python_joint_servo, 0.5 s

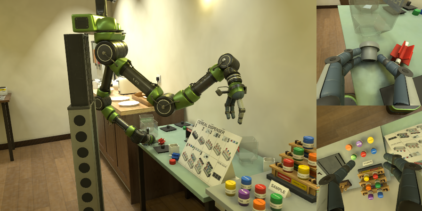R joints 23 42 88 -35 -104 -137, 612 -513 1161, 0 0 -100, -12 99 0, 66, tips 0 -42 146, 12 41 147, -12 41 147. L joints -30 -28 85 -80 -62 -132, 275 345 765, 7 86 -51, 100 -8 0, 36, tips 0 27 146, 12 -26 147, -12 -25 147. Torso joints 705. Base. Camera 201 -1679 1494, 7 97 -22, 100 -8 -4
right.servo_j([0.401, 0.736, 1.533, -0.615, -1.818, -2.386])
right.gripper.move(0.066)
right.move_thumb(0.000, -0.042, 0.146)
right.move_index(0.012, 0.041, 0.147)
right.move_middle(-0.012, 0.041, 0.147)
left.servo_j([-0.522, -0.486, 1.476, -1.392, -1.087, -2.304])
left.gripper.move(0.036)
left.move_thumb(0.000, 0.027, 0.146)
left.move_index(0.012, -0.026, 0.147)
left.move_middle(-0.012, -0.025, 0.147)
torso.move(0.705)
base.move(0.000, 0.000, 0.000)

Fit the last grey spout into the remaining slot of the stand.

right.gripper.move(0.067)
left.servo_j([-0.519, -0.522, 1.588, -1.351, -1.107, -2.388])
left.gripper.move(0.017)
left.move_thumb(0.000, 0.005, 0.138)
left.move_index(0.012, -0.009, 0.142)
left.move_middle(-0.012, -0.007, 0.142)
